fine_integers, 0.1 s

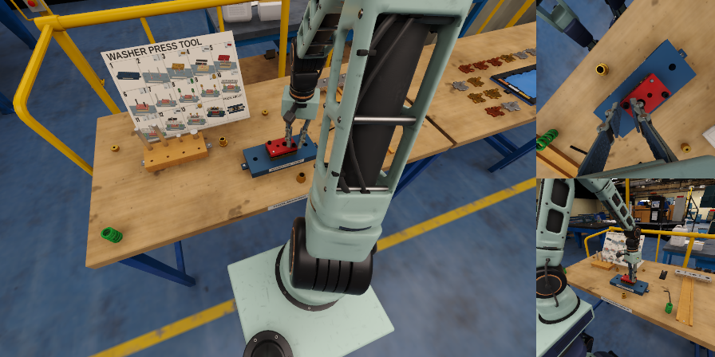R 408 -134 89, 0 -1 -100, 49 87 -1, 22. Base. Camera -15 111 625, 50 -18 -85, -34 -94 0
40780,-13439,8947,-8003,-30346,110,2202,0,0,0

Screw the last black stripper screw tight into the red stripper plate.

40696,-13377,8934,-5599,-30894,-23,707,0,-1,0
